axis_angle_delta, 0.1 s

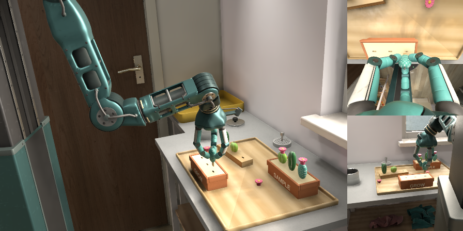R 422 112 115, 0 0 -100, -21 -98 0, 18, tips 0 -18 152, 15 9 152, -15 8 152. Base. Camera 374 -842 595, -6 94 -34, 100 3 -9

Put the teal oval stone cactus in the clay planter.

position: -0.4 -0.5 -0.4; rotation: 0.39 0.43 -0.82 0.5; gripper: 0.3; thumb: 0.0 2.4 -1.4; index: -2.9 -1.7 -2.2; middle: 2.9 -1.7 -2.2
base: 0.0 0.0 0.0
